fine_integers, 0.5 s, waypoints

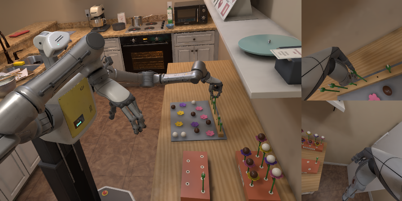R 464 -198 1348, 0 0 -100, 95 -32 0, 104, tips 9 -10 133, 25 112 135, 7 113 135, -11 113 131. L 704 578 984, 0 0 -100, -92 -39 0, 3, tips 16 -37 134, 18 -63 136, 7 -49 68, -12 -46 60. Base. Camera 754 -713 1776, -31 79 -53, 95 30 -11
46412,-19758,134815,25516,18269,5,10370,876,-998,13307,2489,11226,13491,651,11269,13534,-1137,11309,13134,70357,57770,98449,-26157,17327,-36,291,1626,-3666,13420,1785,-6295,13585,712,-4859,6792,-1159,-4614,6037,0,0,0

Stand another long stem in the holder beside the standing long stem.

46413,-19778,134811,25518,18273,10,10370,877,-994,13308,2491,11223,13493,654,11267,13535,-1139,11306,13135,70084,52703,101484,-26190,17348,64,0,1814,-5500,12833,1987,-4568,12955,710,-4858,6778,-1162,-4617,6029,40,17,-2
